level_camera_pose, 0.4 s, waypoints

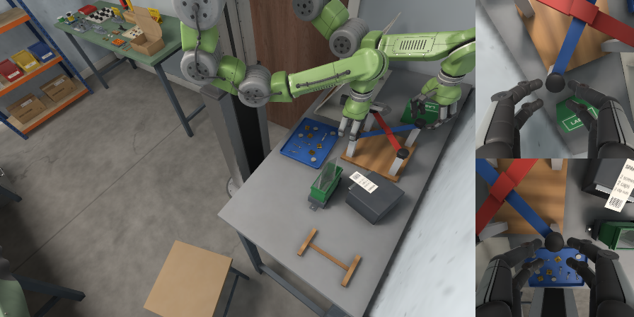R 271 677 591, 0 100 0, -59 0 -80, 38, tips 18 -27 146, 18 27 147, -18 27 146, -18 -27 146. L 512 677 608, 0 100 1, -42 -1 91, 38, tips 18 27 147, 18 -27 147, -18 -27 147, -18 27 147. Base. Camera 817, -14 78 61, 98 18 0
R568669398500600500441500420038t500500500i500500500m500500500r500500500 L628669402500600501458499591038t500500500i500500500m500500500r500500500 B500500500

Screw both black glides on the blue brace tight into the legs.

R567669396500600500491500400038i500501500m500499500 L627670404499600501417499556039i500499500
